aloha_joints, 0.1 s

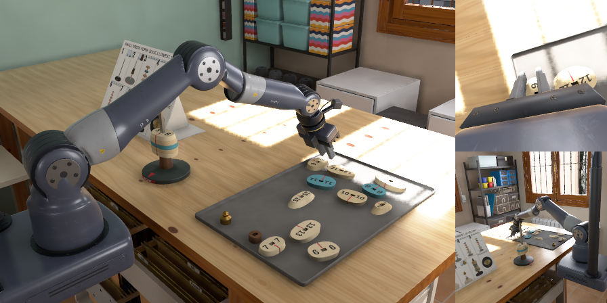R joints 9 71 39 8 40 -15, 807 -100 33, 51 1 -86, 2 -100 1, 22. Torso joints 589. Base. Camera -228 -888 647, 58 69 -43, 76 -65 -3
[0.160, 1.240, 0.682, 0.138, 0.691, -0.266, 0.20, 0.589, 0.000, 0.000, 0.000]

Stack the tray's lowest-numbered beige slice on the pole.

[0.160, 1.244, 0.688, 0.140, 0.681, -0.267, 0.20, 0.589, 0.000, 0.000, 0.000]
